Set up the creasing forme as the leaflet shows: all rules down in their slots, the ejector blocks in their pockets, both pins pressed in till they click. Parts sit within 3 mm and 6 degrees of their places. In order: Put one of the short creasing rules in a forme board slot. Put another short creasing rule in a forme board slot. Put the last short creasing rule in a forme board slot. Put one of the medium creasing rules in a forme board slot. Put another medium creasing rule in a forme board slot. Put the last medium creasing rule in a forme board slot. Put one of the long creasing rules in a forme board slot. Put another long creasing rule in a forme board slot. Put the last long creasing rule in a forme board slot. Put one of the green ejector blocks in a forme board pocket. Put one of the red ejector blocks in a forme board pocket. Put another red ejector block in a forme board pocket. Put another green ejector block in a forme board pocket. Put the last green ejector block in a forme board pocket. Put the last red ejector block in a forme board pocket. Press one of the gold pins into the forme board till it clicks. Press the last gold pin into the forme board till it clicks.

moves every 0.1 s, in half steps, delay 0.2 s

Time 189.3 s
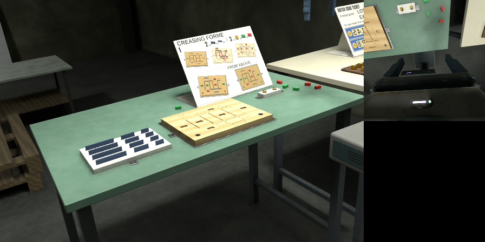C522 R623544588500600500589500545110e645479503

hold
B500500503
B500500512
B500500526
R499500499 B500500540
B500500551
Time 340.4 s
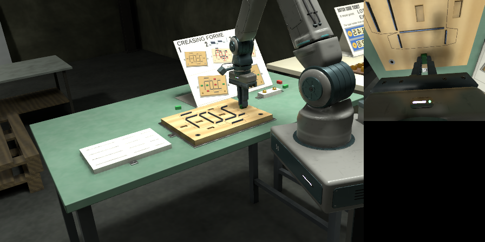C522 R548618572499600501451499587013e567489521

hold
R500500500
hold
R500500500500500500515
R500500500500500500511
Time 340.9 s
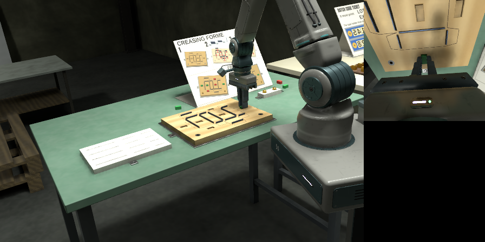C522 R548618572500600501451499587013e566490522

hold
hold
hold
hold
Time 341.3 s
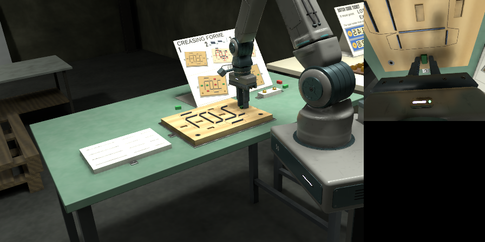C522 R548618572500600501451499587024e566490522

R501486501500500500508
R507472504
R529466516
R553472531
R575480546499502501500
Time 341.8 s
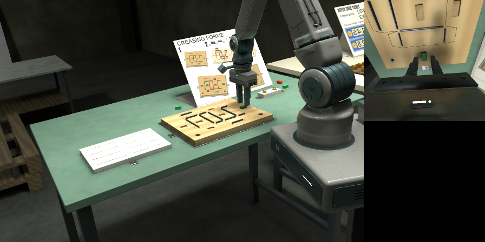C522 R551614573500600501451499587032e569488519

R588486552
R594488555
R594492555
R594494555501502499500
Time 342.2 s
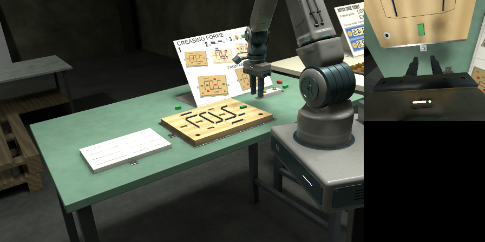C522 R568610583499600500452499587032e577488523

R594498555
R594498555500502500500
R594500555
R595502556e530524541
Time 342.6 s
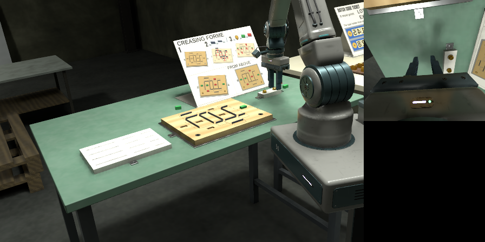C522 R589609595500600501453499588032e584491530

R594504555
R594504555500502500500
R595506553
R594510555
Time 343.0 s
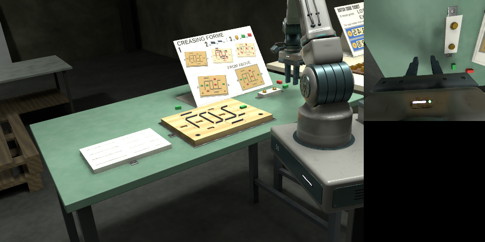C522 R609610607500600500453500588032e591497540

R592512553
R588516552501502499500
R582522547
R561526535
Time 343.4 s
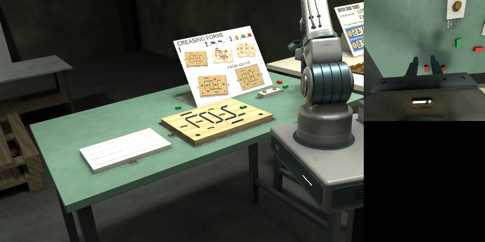C522 R629612618500600500454500589032e601506549

R536524520501502501500
R513516509
R503508503
hold
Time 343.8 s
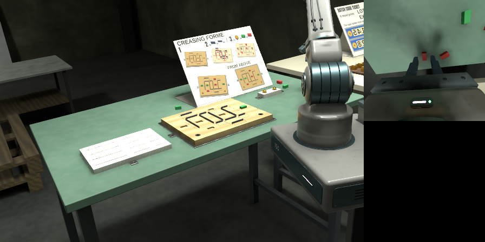C522 R638617623499600500455499589032e607513554

hold
R500500500
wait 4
R501508499
R501518499
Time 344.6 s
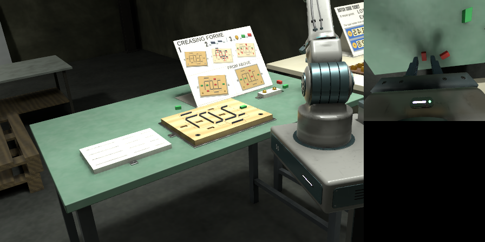C522 R638617623500600501455499589032e607513555

R501522499
R500520500
R500514500
hold
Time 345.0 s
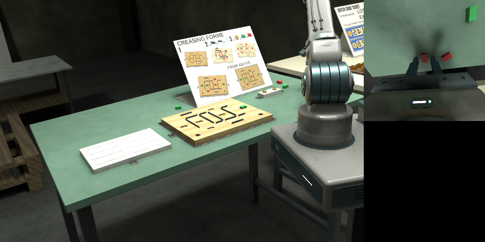C522 R638621623499600501455499589032e607515556

R499502499
R499500499500500500477
hold
hold
